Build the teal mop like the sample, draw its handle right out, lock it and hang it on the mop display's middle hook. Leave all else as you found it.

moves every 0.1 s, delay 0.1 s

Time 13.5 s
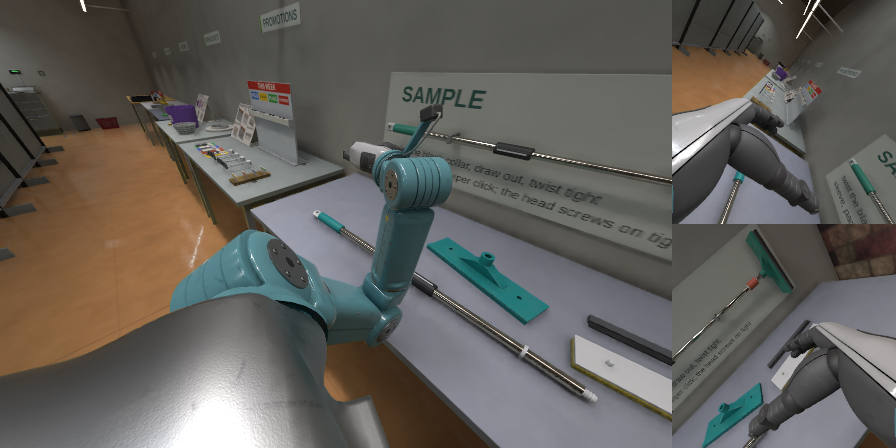C535 R594563257505527596597523488096t515488623i521606624m504606625e564601167 L525535374545514588589494456096t515512623i521394624m504394625e518600318 E572535

hold
E492501
E471503
E440506
E407509
E379511
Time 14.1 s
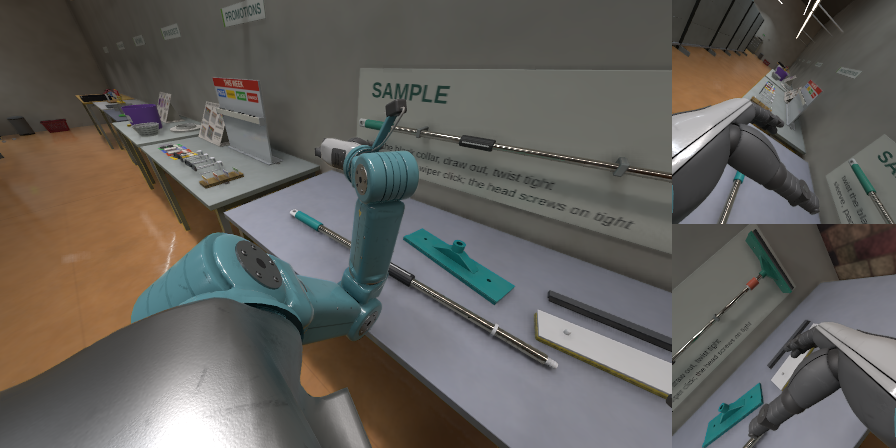C536 R586563276485527595597523509096t515488623i521606624m504606625e576601182 L493535376525514596597494475096t515512623i521394624m504394625e499599320 E560536

E360513
E351514
E354514
E367512
E390510
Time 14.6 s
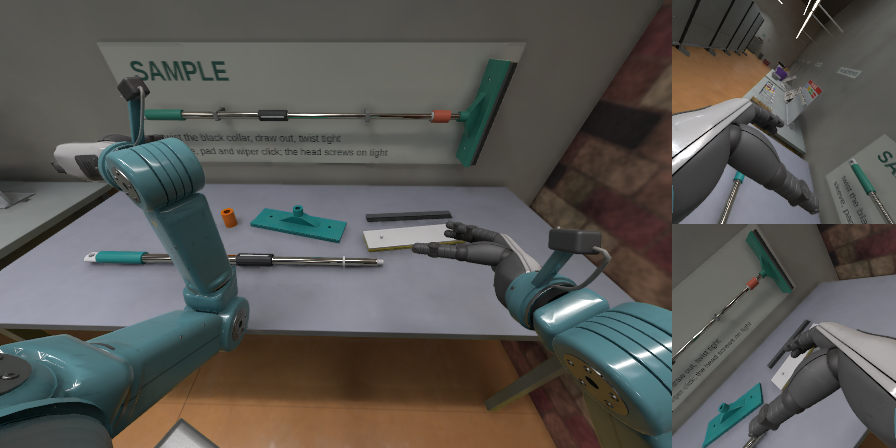C540 R535562321427527563568523569096t515488623i521606624m504606625e588599243 L400534338458514589590494544096t515512623i521394624m504394625e441598298 E520540

E421507
hold
hold
hold
hold
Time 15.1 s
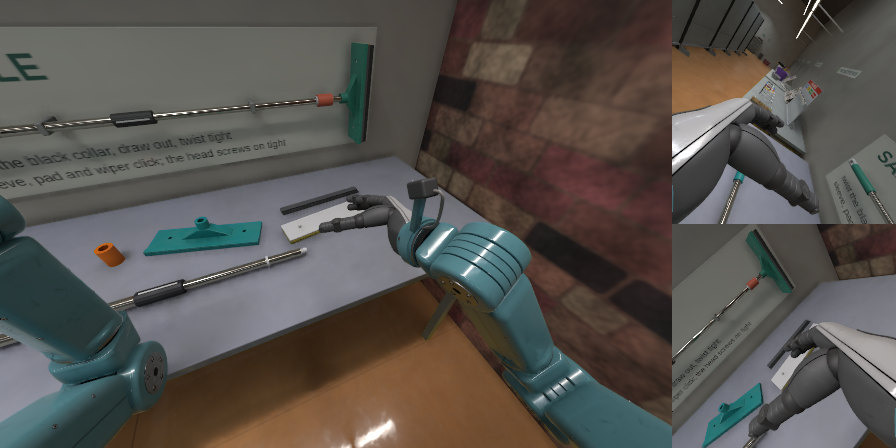C541 R502561328410527535541523588096t515488623i521606624m504606625e579599272 L369533298430514570570494571096t515512623i521394624m504394625e421598275 E500541

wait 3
B501501501
B506506508
B514515520
B523525533
B531534543
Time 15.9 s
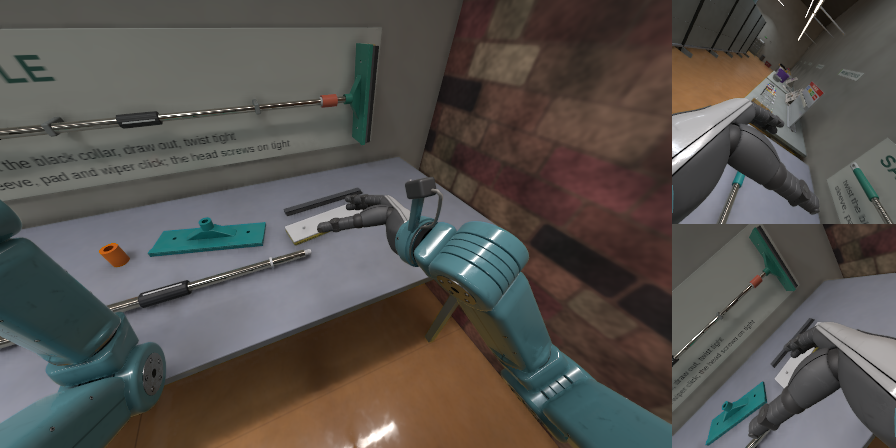C541 R502561328410527534541522589096t515488623i521606624m504606625e578599273 L369532298430514570570494572096t515512623i521394624m504394625e420598275 E500541

B536541551
B539545557
B541546559
B540545558
B538543555
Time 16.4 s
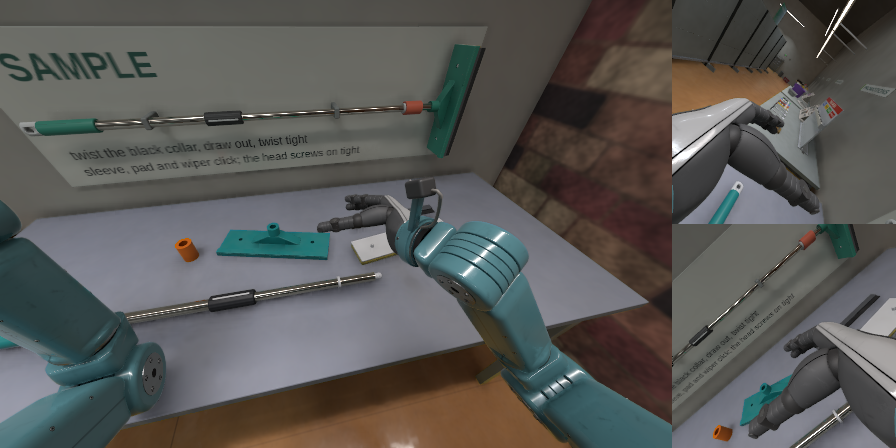C541 R502561328410527534541523589096t515488623i521606624m504606625e575599276 L369533298430514570570493571096t515512623i521394624m504394625e417597275 E500541

B534538549
B528531540
B520523530
B512514518
hold
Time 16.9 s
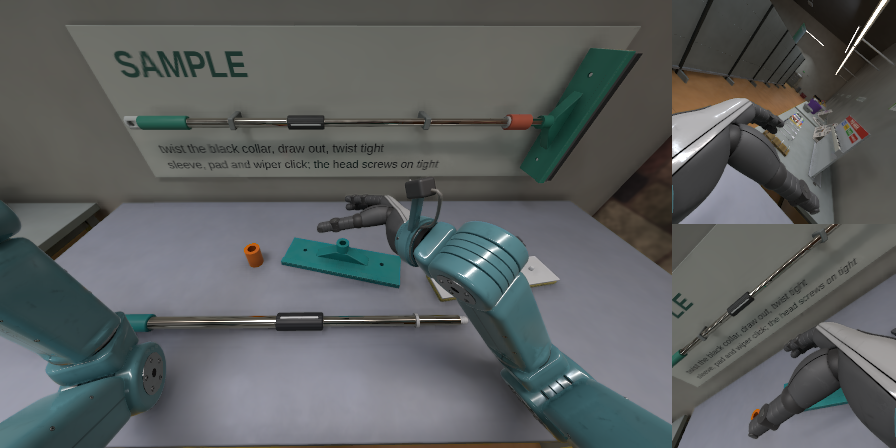C541 R502561328410527534541523588096t515488623i521606624m504606625e578599273 L369533298430514570570493571096t515512623i521394624m504394625e420597274 E500541

hold
hold
hold
hold
hold
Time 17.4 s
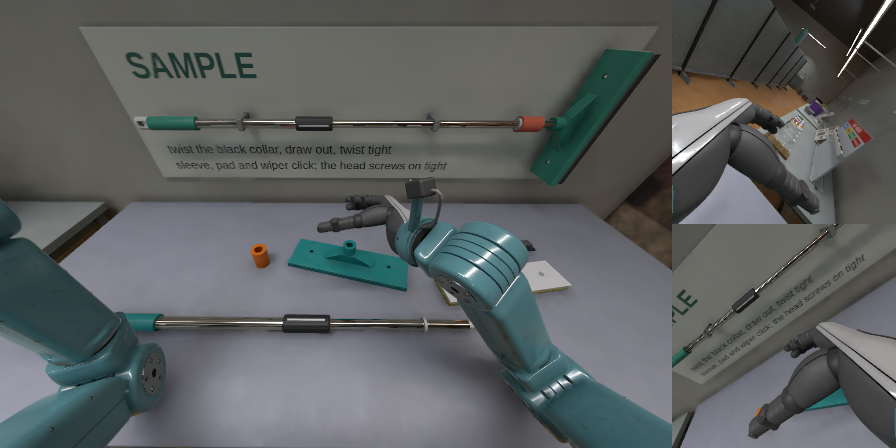C541 R502561328410527534541523589096t515488623i521606624m504606625e579599272 L369533298430514570570493572096t515512623i521394624m504394625e421598274 E500541

hold
hold
R498501501501499498500t500504501i500497501m500496500 L499501504499502501500t500497501i500503501m500504500
R496503501503497496500t500509501i500491501m500491500 L499502509497505501500t500491501i500509501m500509500
R493505502505495493500t500511501i500489501m500488500 L497503516494508502500t500488501i500511501m500512500
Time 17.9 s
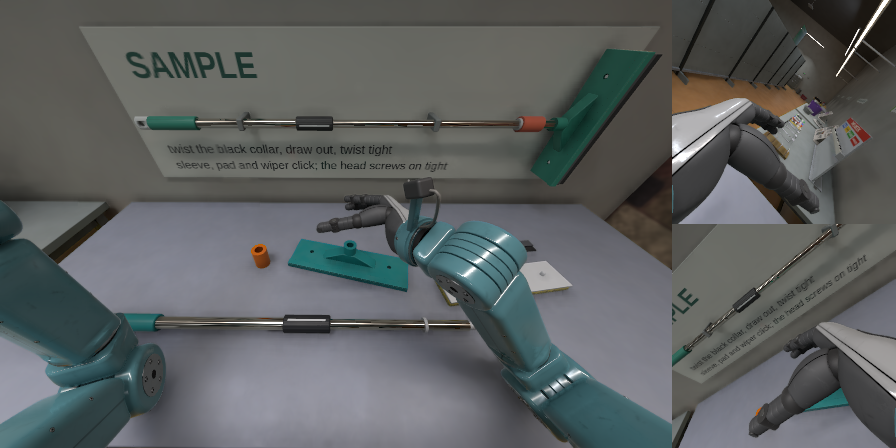C541 R501561328410529533540520590094t515492624i521601626m504602625e579598273 L369533300432515572572495569095t515508624i521399625m504398625e421598274 E500541

R490507503507493490500t500513500i500488500m500488500 L495505523491511504500t500488500i500512500m500512500
R488508503508491487500t500503500i500499500m500499500 L494506527490514505500t500489500i500511500m500512500
R487508503509491486500t500517501i500490501m500495500 L495506529490515505500t500488500i500511500m500512500e488503490
R486509503509491486500t500503500i500498500m500497500 L495505529490515505500t500487500i500511500m500512500e486501491
R486509503509490487500t500502500m500495500 L494505530489515505500t500494500i500502500m500501500e486500492
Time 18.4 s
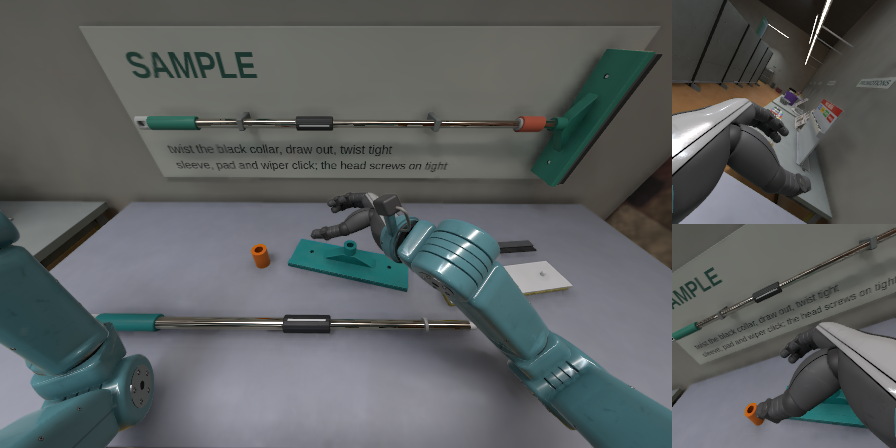C541 R495566329414544526528498596065t515510625i521587626m504591625e581594276 L367536314449524583586513550056t515489625i521418626m504418625e416600269 E500541

R486508503509490487500i500500499m500497500 L494506530490515504500t501475496i500515498m500507498e487498494
R487508503509491487500t501519498i500489500m500493499 L495506529490516505500t500499500i500504500m500504500
R486509503509491486500t500499500i500499500m500499500 L495506528490516505500t501490499i500509499m500506500
R486509503509491486500i500502500 L496505526489515505500t499508501i500497501m500501501
R486508503509490487500 L499505523489515505500i500497500
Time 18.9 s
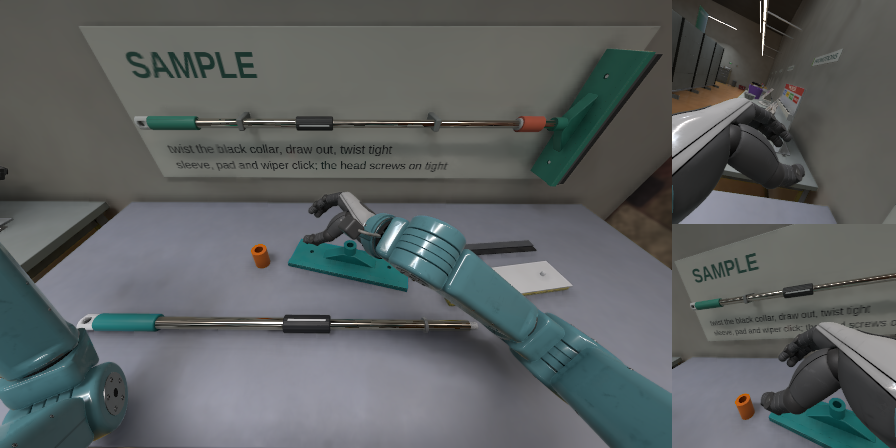C541 R488571331423561520508478597061t515510625i521586626m504587625e582589281 L365540330470537588594527521036t516477624i521427625m504424625e408598267 E500541

R486508503509490487500 L501506519490515505500
R486508503509491487500 L504507514490515505500t500503500
R486509502509491487500e497486512 L506507510490515505500
R486509502509491486500 L509508506489515504500
R486509503509491486500 L511508502489515504500
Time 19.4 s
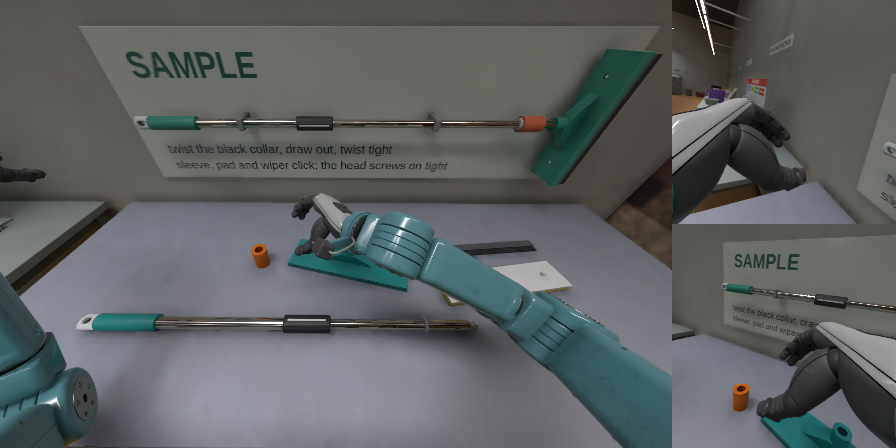C541 R481577332437575520484463592066t515506625i521587626m504588625e580582287 L368544337490552585592536489045t515483624i521423625m504423625e401596264 E500541

R485509502509490487500 L512508500490515505500e485496488
R485509502509490487500 L513509499490515505500
R486508502509491487500 L514509498489515505500
R486509502509491487500 L514508498489515504500
R485509502509491486500 L514508499489515504500
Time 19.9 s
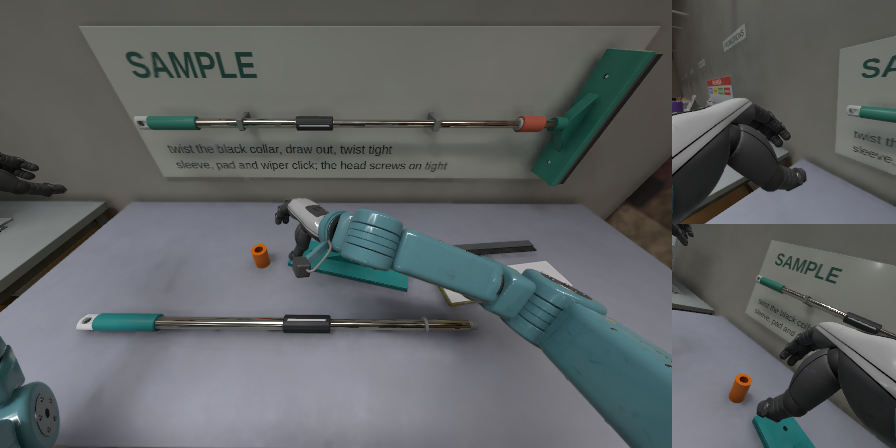C541 R474582334453585523459456580066t515506625i521587626m504588625e575576292 L376549336506567574582539457045t515483624i521423625m504423625e394593259 E500541

R485509502509491486500 L514509500490515504500
R485509502509491487500 L514509500490515505500
R486510502508490487500 L515510500489516505500
R486510501508490486500 L515509501489516505500
R485509501509491486500e485484508 L515510501489515504500
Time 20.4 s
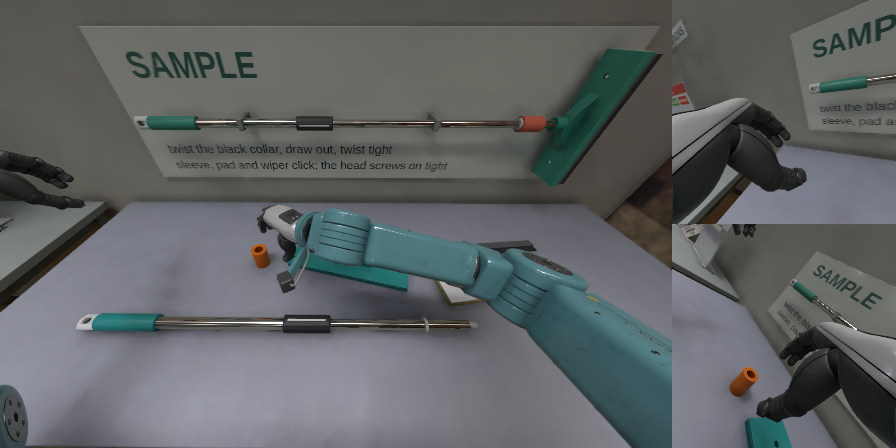C541 R467587335471591531435458564066t515506625i521587626m504588625e568569297 L384555335518581556562535430045t515483624i521423625m504423625e389589258 E500541

R485509502509491487500e484484507 L516510502490515504500
R486509502509491487500 L516510502490515504500
R486510502509491487500 L516510503490515505500
R485510501509491487500 L516511503489515505500
R485510501509490487500 L517511503489515505500e490485502
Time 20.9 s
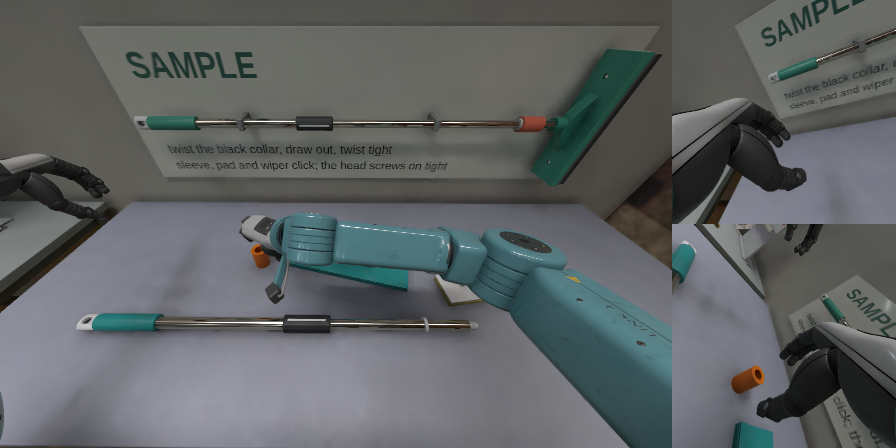C541 R460592336486590541419465547066t515506625i521587626m504588625e561563299 L392560336522591536540525412045t515483624i521423625m504423625e386585259 E500541

R486510501509490486500 L518510503490515504500e487482500
R486511501509491486500 L517511503490515504500e489483502
R485511501509491487500 L517511503490515504500e492483505
R486510502509491487500 L517511503490514505500e493482505
R487510502509491487500e479495497 L515509503491513504500e496485507
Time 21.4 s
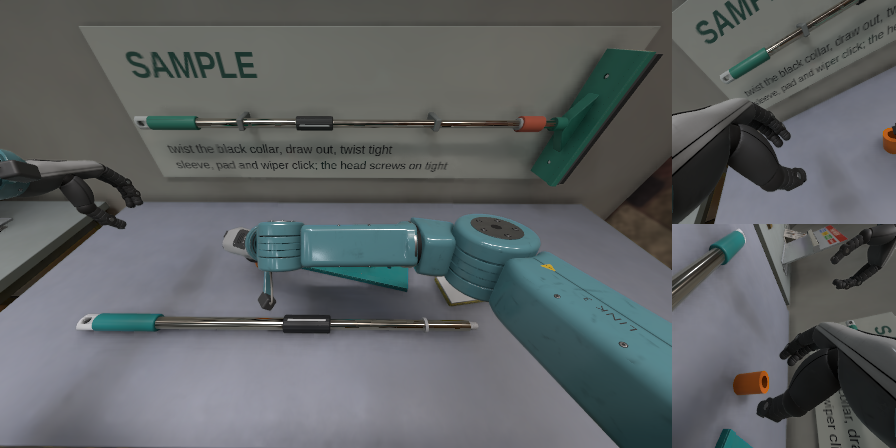C541 R452598338500583556405483525066t515506625i521587626m504588625e548556300 L402567336520598509510507401045t515483624i521423625m504423625e380575261 E500541

R487510501509491487500e479502496 L511507502493510503500e498490507
R487510501508491488500e481502495 L508505502495506502500e498493504
R490507501506494491500e485502496 L504503501498503501500
R494504500504496495500e491503497 L501500500
R498503499501498497500e496503498
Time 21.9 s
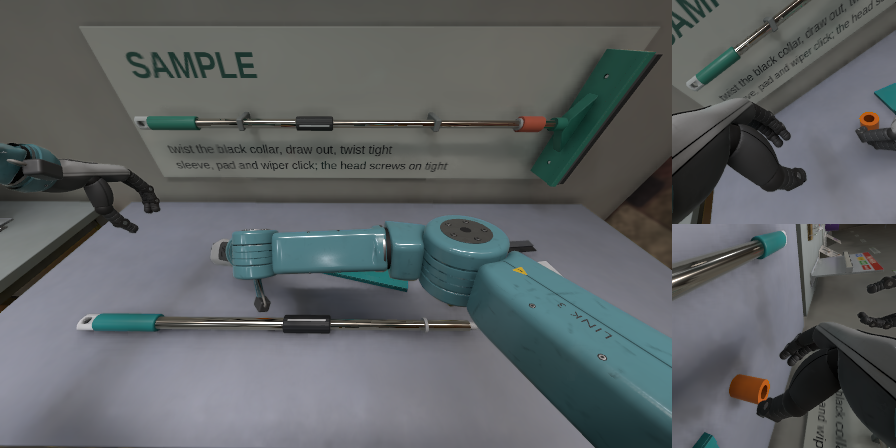C541 R447602339507574566401499512066t515506625i521587626m504588625e539557298 L405569337517599500500500400045t515483624i521423625m504423625e380571263 E500541

hold
R500500500500500500500
hold
hold
R500504503t500503500i500497500m500497500
R501508507t501511500i500493500m500496500
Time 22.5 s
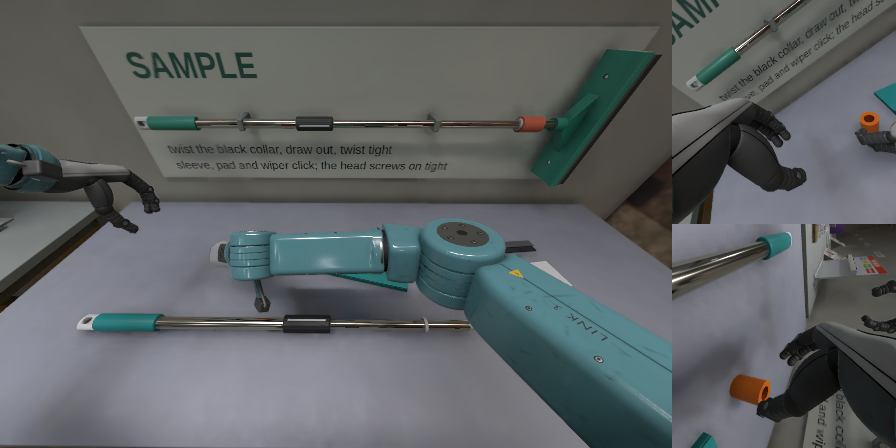C541 R447603339507574566401500511065t515507625i521587626m504587625e539558298 L405569337517599500500500400045t515483624i521423625m504423625e380571263 E500541

R502514512t500500499i500499500m500498500e500512497
R503519517t500502500i500496500m500495500e499518495
R503521518t500502500m500498500
R502518516t502528495i499482497m500491498
R502516514t500501500i500498500m500498500
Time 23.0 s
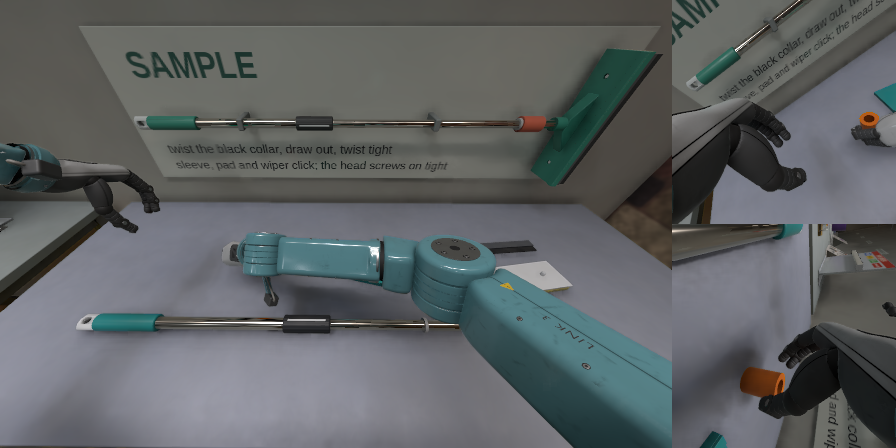C541 R448611347508574566401500511045t516519624i521577625m504580625e538564296 L405569337517599500500500400045t515483624i521423625m504423625e380571263 E500541

R502514512t499495500m500499500
R501510510
R500507506
Rt500499500
hold
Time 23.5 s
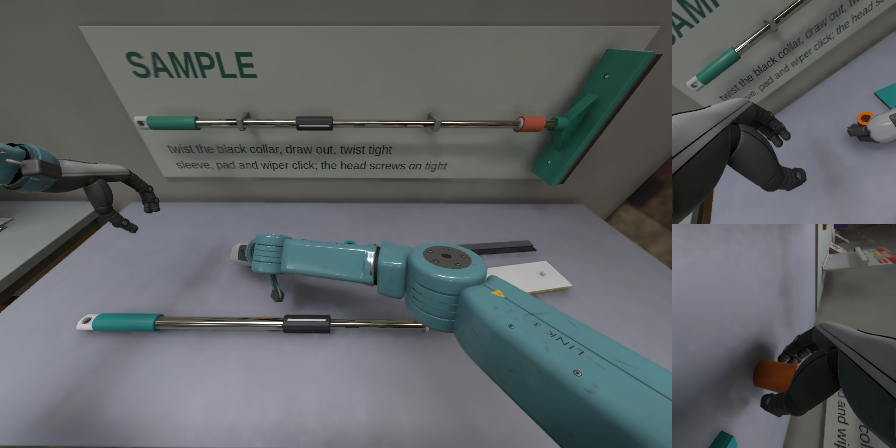C541 R449616351507574566401500511050t515514624i521579626m504579625e536566294 L405569337517599500500500400045t515483624i521423625m504423625e380571263 E500541

hold
Rt500505500i500495500m500495500
hold
Rt500505500i500494500m500495500
Rt500504500i500494500m500496500
Rt500504500i500494500m500496500
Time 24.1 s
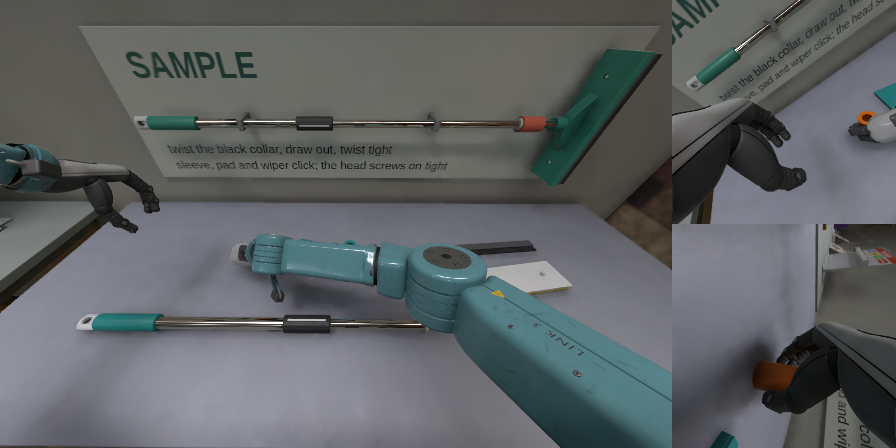C541 R449616351507574567401500511038t515520624i521572626m504573625e536566294 L405569337517599500500500400045t515483624i521423625m504423625e380571263 E500541

Rt500504500i500494500m500496500
Rt500499500i500499499m500496500
Rt500503499i500496499m499500500
Rt501510498i500493498m500499499
Rt501517497i500490498m500498499
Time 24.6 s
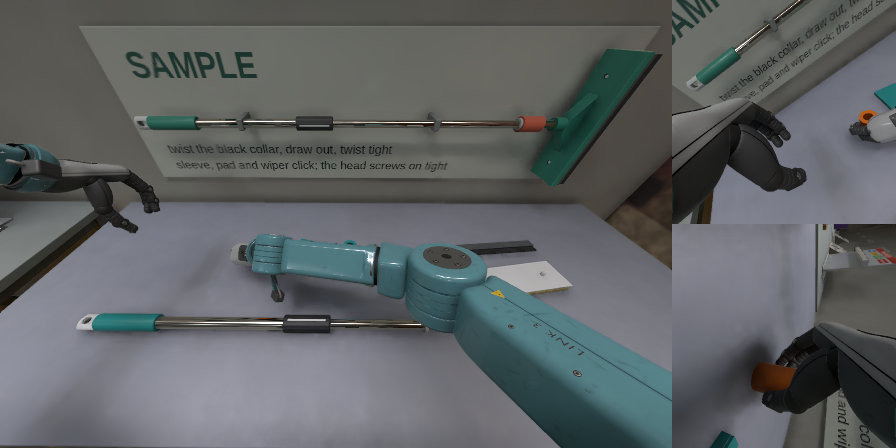C541 R449616351507574567401500511036t515520624i521570625m504571625e536566294 L405569337517599500500500400045t515483624i521423625m504423625e380571263 E500541

Rt501517497i499489498m501496499
hold
Ri499488497m500495499
hold
Rt502511498i500491498m500497499
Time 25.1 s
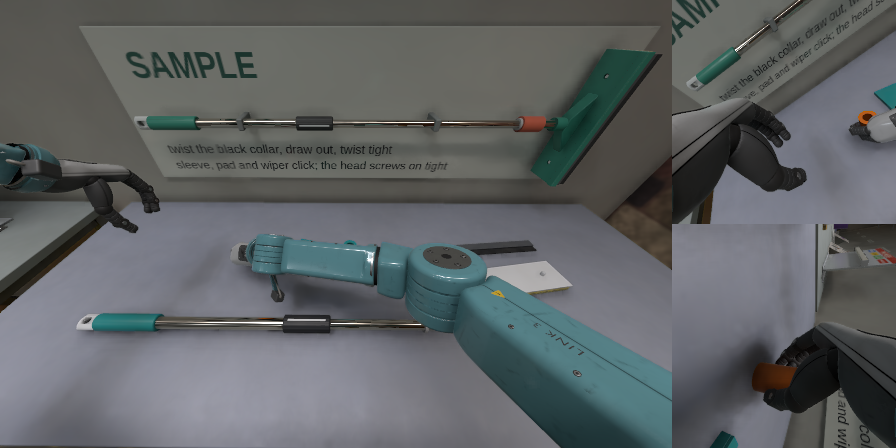C541 R449616351507574566401500511034t515521624i521569626m504571625e536566294 L405569337517599500500500400045t515483624i521423625m504423625e380571263 E500541

R500499500 L500499500
R500493500e500507493 L500494499e496490496
R500485500501500500500e498509485 L500486499e494478492
R500480499e495504480 L500479498e495471491
R500481499e492500480 L500480499e497473492
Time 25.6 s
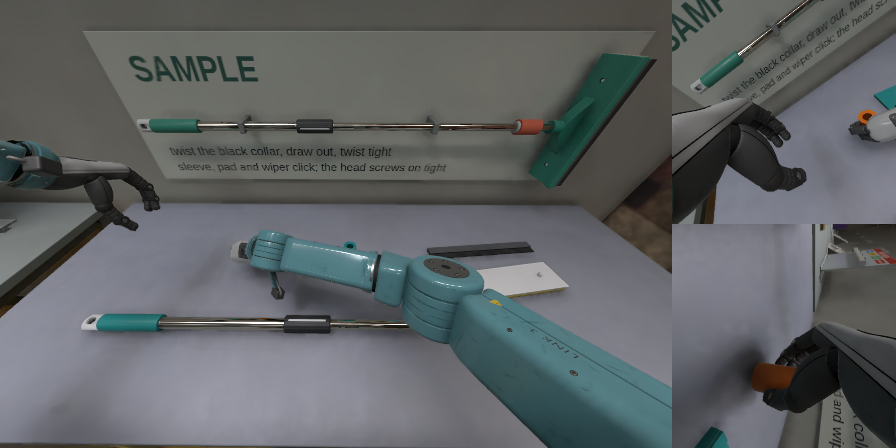C541 R449615353507574567401500511034t515521624i521569626m504570625e535572292 L405568338517599500500500400045t515483624i521423625m504423625e378568263 E500541

R500489500e492503482 L500488501e497480494
R500497501499500500500e493507487 L500497502e498490496
Le498497498
hold
R500499500501500500500
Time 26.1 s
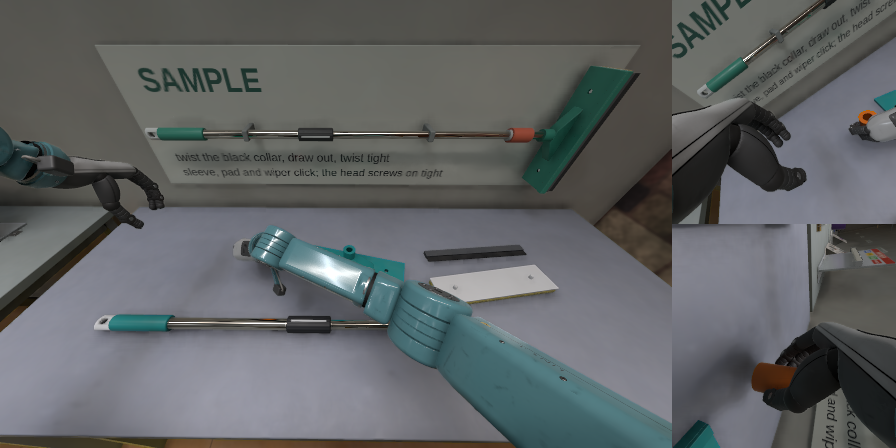C541 R449616355507575566401500511034t515521624i521569626m504570625e533578288 L405569340517599500500500400045t515483624i521423625m504423625e377567263 E500541

hold
Lt500499500i500501500m500501500
R500494500 Lt500495500i500503500m500502500
R500485500e504490508 Lt500499500i500500501m500501500
R504477499499502501500e511483514 Lt500494500i500503500m500502500
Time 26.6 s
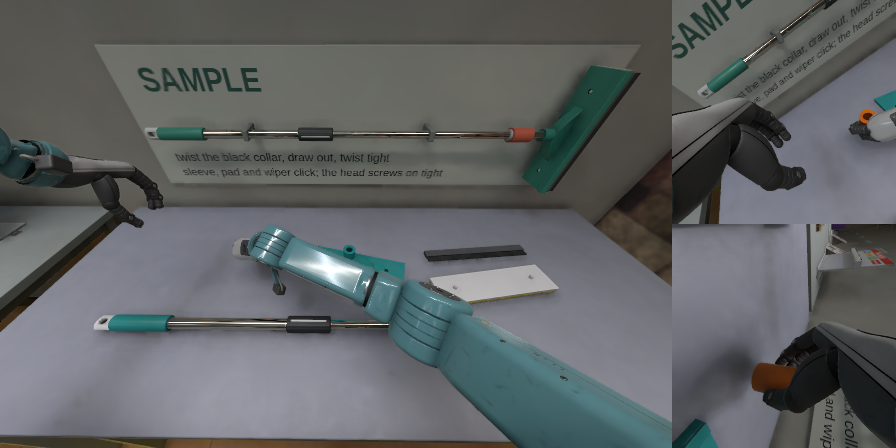C541 R449614355507574567401500511034t515521624i521569626m504570625e533576289 L405569340517599500500500400041t515480624i521425625m504425625e377567263 E500541

R510473498497503503500e518480517 Lt500501500i500501500m500501500
R520478496494506505500e528485516 Lt500501500
R530487494490510508500t501513498m500497499e536491514
R536494493488512509500t501515497i499490498m500496499e538503508 L501501500
R537495493488512509500t501516496i499489497
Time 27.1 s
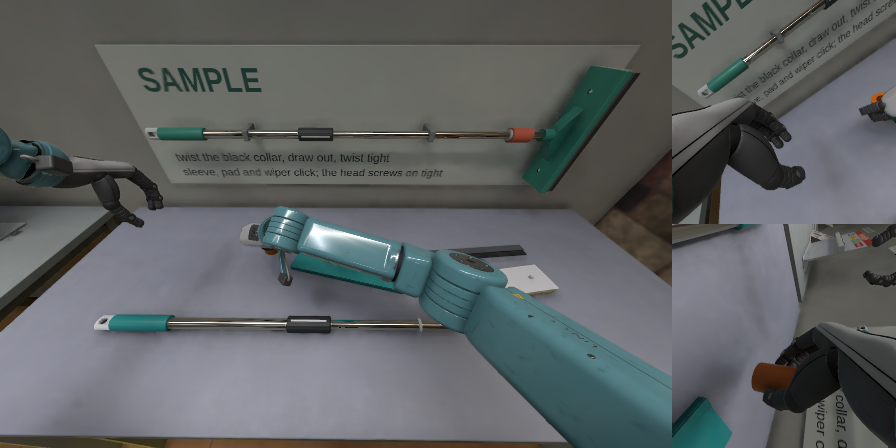C541 R461605352507582556403492525034t515521624i521569626m504570625e548571296 L405569340517599500500500400040t515481624i521426625m504426625e377567263 E500541

R537496492489512509500 L505502499500500499500
R537495493489512510500 L510503499500500498500
R538496493488512510500 L517506498500500496500
R538496493488511509500 L524509498500500495500
R537496493489511509500 L531512497500500494500
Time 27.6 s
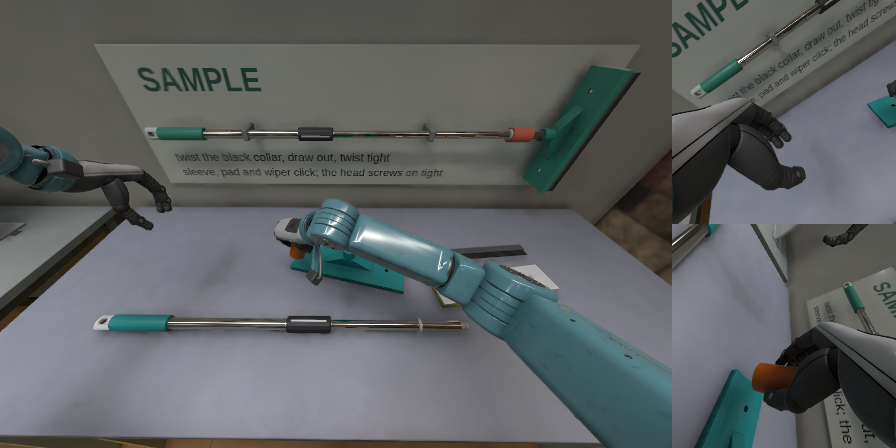C541 R480603347501593537413483547034t515521624i521569626m504570625e567577294 L412572339522598500500500400040t515481624i521426625m504426625e378570263 E500541

R537496492489512509500 L538514496500500493500
R538496492489512509500t502515497 L544517495500500491500
R538497493489512509500t502512498i500492498m500497499 L548519494500500490500
R537497493488512509500i500491498 L550520493499500490500
R537497492488512509500t502511498i499492498 L550520493500500490500
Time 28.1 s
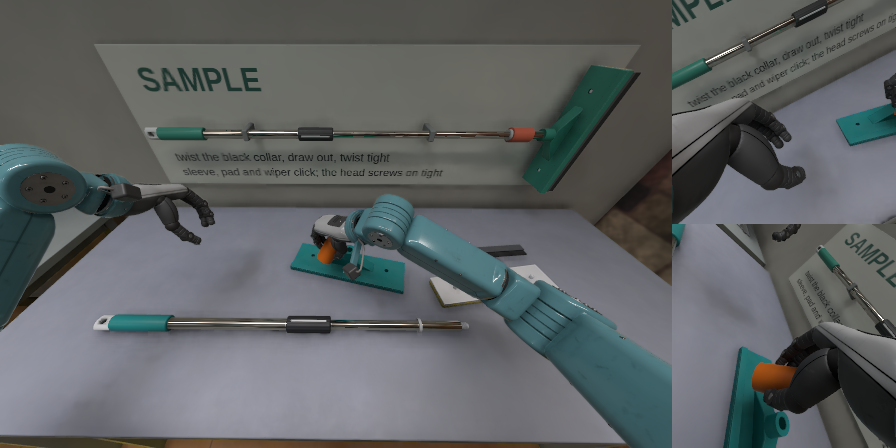C541 R499601342491598518429481568034t515521624i521569626m504570625e583582287 L436580336537593500500500400040t515481624i521426625m504426625e385580264 E500541

R538498491489511509500i499492498e532501483 L550521491500500490500
R538500490489511509500 L549521489500500491500
R538501489488512509500 L547522486500500491500
R538503488488512509500 L546523484500500491500
R538505487489512509500 L545524482500500491500
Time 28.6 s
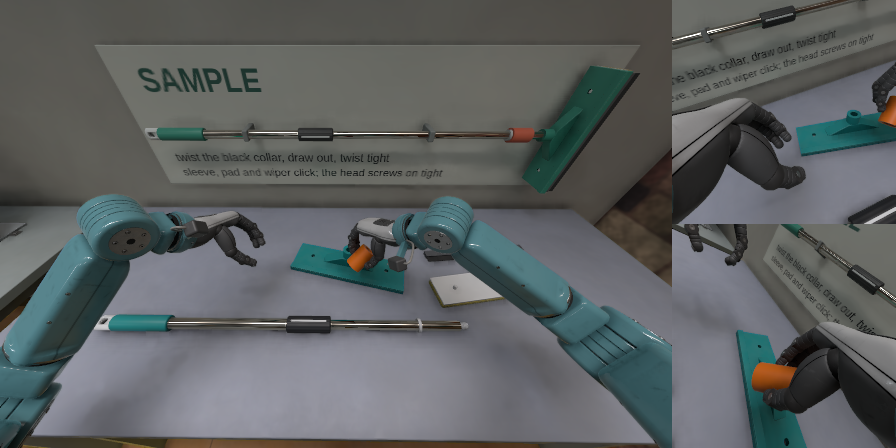C541 R519601336476597501449486585034t516521624i521569625m504570625e600583276 L462592330552585500500500400040t515481624i521426625m504426625e396593262 E500541

R538507485489512509500 L545525480500501491500
R538508484488512510500 L544526478500500491500
R538509483488511510500 L543526478500500491500
R538509483489511509500 L543526477500500491500
R538509482489512509500 L543526477500500492500
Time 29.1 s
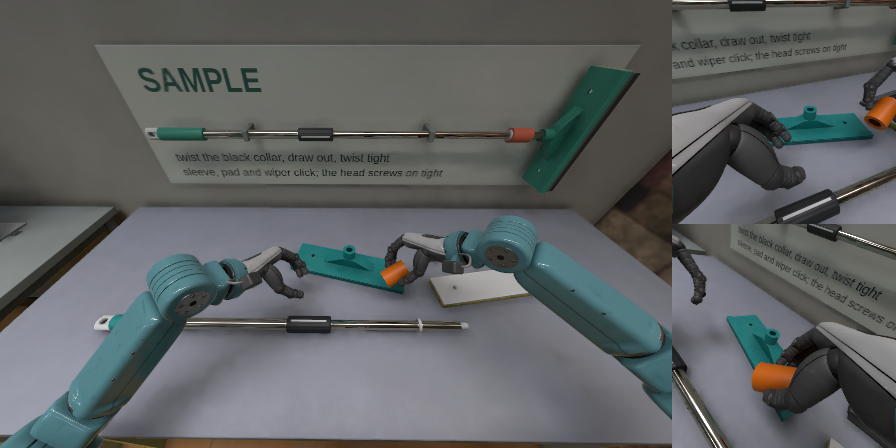C541 R538605327458590489470497595034t516521624i521569625m504570625e616582259 L485605319565576500500500400040t515481624i521426625m504426625e408606250 E500541

R538510482489512509500 L543525478500500492500
R538510482488511509500 L541524479500500492500
R538511483488511509500 L532519483500500493500
R538510483489512510500 L521513488500500496500
R537510482489511509500t500512498 L511507494500500498500
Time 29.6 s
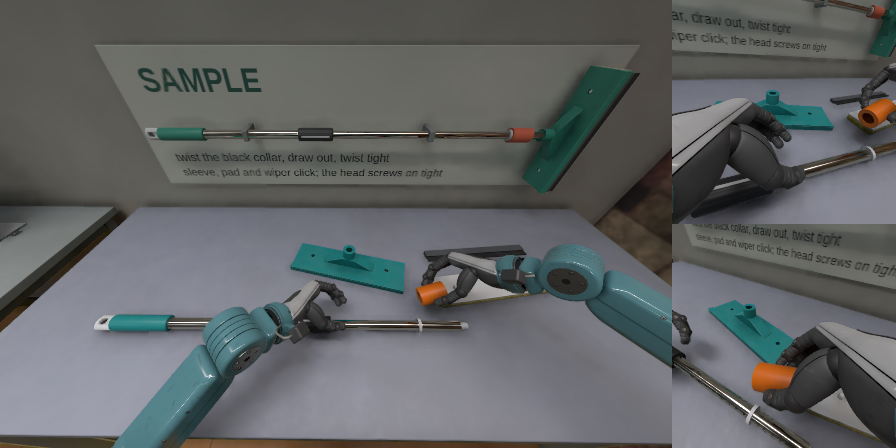C541 R558610317440578483490514599034t516521624i521569625m504570625e629570240 L504615309574567500500500400040t515481624i521426625m504426625e420614238 E500541

R535509483489510508500e518458477 L505503498
R528507487491509507500i500491498
R519505491494506505500i500492498
R510503495497503502500
hold
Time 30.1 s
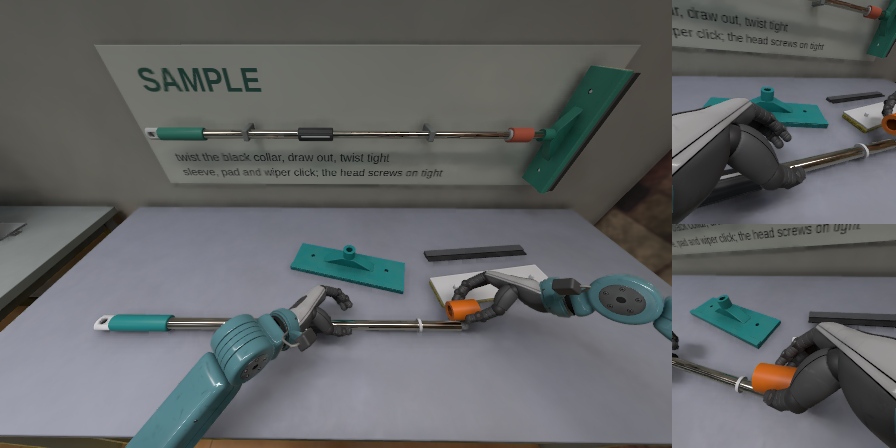C541 R570613311430569482501526597034t514521624i521569625m504570625e634554233 L505616308574567500500500400040t515481624i521426625m504426625e421614237 E500541

hold
hold
B500493500
B500479499
B501465498
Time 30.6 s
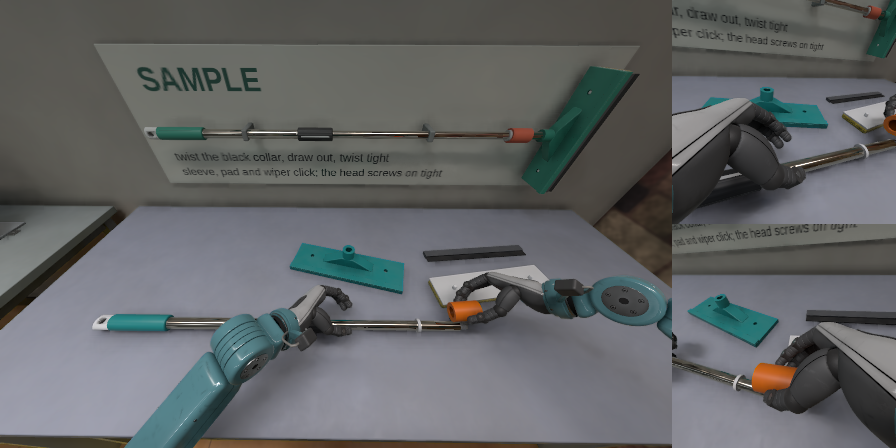C541 R570612311430569482501526597034t514521624i521569625m504570625e635554233 L506616309575567500500500400040t515481624i521426625m504426625e422614237 E500541

R503501500500500501500 B502457497
B502458497
B501468498
B500485500
R498499500
